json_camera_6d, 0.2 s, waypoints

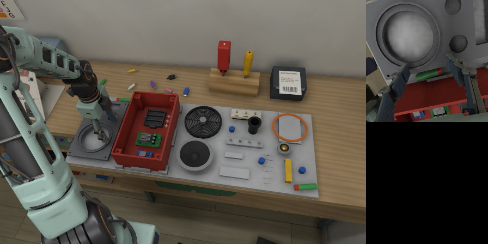R -266 22 980, 9 56 82, 18 -82 54, 78. Base. Camera 862, -9 -56 -82
{"arm": {"position": [-0.266, 0.022, 0.980], "rotation": [-0.980, -0.096, 0.176, 0.178, -0.820, 0.545], "gripper": 0.078}, "base": [0.000, 0.000, 0.000]}

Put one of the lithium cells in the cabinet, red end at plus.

{"arm": {"position": [-0.251, 0.025, 0.975], "rotation": [-0.980, -0.096, 0.176, 0.178, -0.820, 0.544], "gripper": 0.078}, "base": [0.000, 0.000, 0.000]}
